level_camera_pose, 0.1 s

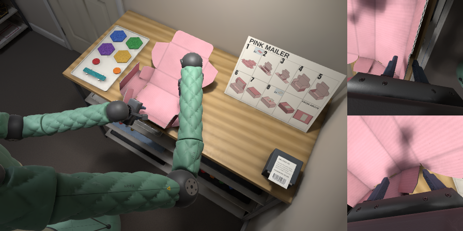R 62 1022 692, 0 100 0, 80 0 60, 90. L -170 1049 599, 30 84 45, -47 54 -70, 40. Base. Camera 1095, -1 87 48, 100 2 0
R515756423500600500580500560090 L458762400530584545453554430040 B500500500

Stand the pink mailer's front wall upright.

L458762400530584545453554430000
